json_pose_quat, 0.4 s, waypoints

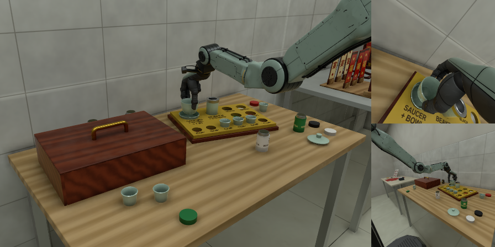R 828 -150 95, 2 0 -100, 92 -39 2, 67, tips 20 11 149, 31 97 150, 8 97 150, -14 52 68. Base. Camera -96 771 555, 66 -64 -40, -69 -72 3
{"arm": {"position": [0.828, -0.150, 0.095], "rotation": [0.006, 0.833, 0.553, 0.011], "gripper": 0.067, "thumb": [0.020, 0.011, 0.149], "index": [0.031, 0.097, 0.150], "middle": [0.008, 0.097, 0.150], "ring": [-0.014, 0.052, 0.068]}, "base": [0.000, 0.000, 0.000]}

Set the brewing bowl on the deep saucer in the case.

{"arm": {"position": [0.828, -0.150, 0.069], "rotation": [0.006, 0.834, 0.552, 0.004], "gripper": 0.053, "thumb": [0.020, 0.024, 0.149], "index": [0.030, 0.091, 0.150], "middle": [0.008, 0.090, 0.149]}}
